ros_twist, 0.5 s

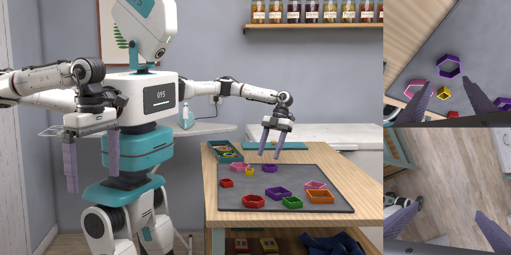R 308 -522 1096, 0 0 -100, 0 -100 0, 128. L 409 424 936, -12 -44 -89, 97 -24 -1, 69. Base. Camera 975 -1213 1418, -49 85 -21, 87 50 -1

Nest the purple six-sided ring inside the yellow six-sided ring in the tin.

right_twist: {linear: {x: 0.000, y: 0.000, z: 0.000}, angular: {x: 0.00, y: 0.00, z: 0.00}}
right_gripper: {position: 0.128}
left_twist: {linear: {x: 0.015, y: -0.005, z: -0.020}, angular: {x: -0.01, y: 0.00, z: 0.04}}
left_gripper: {position: 0.069}
cmd_vel: {linear: {x: 0.000, y: 0.000}, angular: {z: 0.000}}
